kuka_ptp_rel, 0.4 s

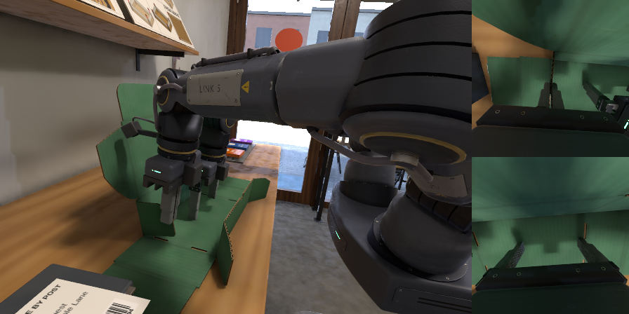R joints -9 71 49 72 -69 78 75, 511 91 835, 9 -1 -100, -10 -100 0, 109. L joints 41 52 67 90 -70 79 32, 532 245 882, 11 -1 -99, -11 -99 0, 3. Torso joints 448. Base. Camera 356 634 1125, 15 -95 -28, -98 -18 9

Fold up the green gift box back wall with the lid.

R: GRIP(110.0)
L: PTP_REL {A1 8.33, A2 -2.76, A3 1.62, A4 13.78, A5 -10.20, A6 -15.64, A7 8.32}
L: GRIP(0.0)
SET_base({forward -0.2, left 0.0, turn_left 0.04})
